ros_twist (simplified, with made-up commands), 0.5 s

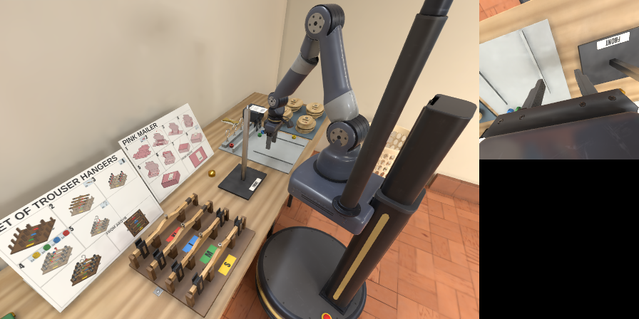R 387 -15 144, 0 2 -100, -27 96 2, 61. Base. Camera -172 795 776, 55 -58 -60, -71 -70 4

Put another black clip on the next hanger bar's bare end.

twist: {linear: {x: 0.232, y: -0.176, z: -0.004}, angular: {x: -0.01, y: 0.00, z: 0.00}}
gripper: {position: 0.049}
cmd_vel: {linear: {x: 0.000, y: 0.000}, angular: {z: 0.000}}
